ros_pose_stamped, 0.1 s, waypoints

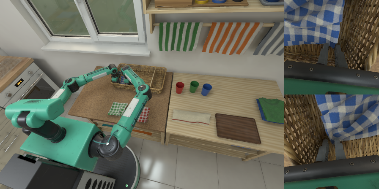R 740 -84 36, 1 0 -100, 100 0 1, 16. L 739 42 36, 1 -1 -100, -100 0 -1, 16. Base. Camera -34 -526 1038, 55 23 -80, 25 -96 -11
right_pose: {position: {x: 0.7402, y: -0.0840, z: 0.0362}, orientation: {x: 0.709, y: 0.705, z: 0.003, w: 0.002}}
right_gripper: {position: 0.0157}
left_pose: {position: {x: 0.7390, y: 0.0415, z: 0.0362}, orientation: {x: 0.706, y: -0.708, z: 0.004, w: 0.000}}
left_gripper: {position: 0.0159}
base: {forward: 0.0000, left: 0.0000, turn_left: 0.000}

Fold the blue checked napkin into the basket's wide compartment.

right_pose: {position: {x: 0.7404, y: -0.0831, z: 0.0400}, orientation: {x: 0.709, y: 0.706, z: 0.003, w: 0.002}}
left_pose: {position: {x: 0.7382, y: 0.0412, z: 0.0400}, orientation: {x: 0.706, y: -0.708, z: 0.004, w: 0.000}}
base: {forward: 0.0001, left: -0.0005, turn_left: 0.000}
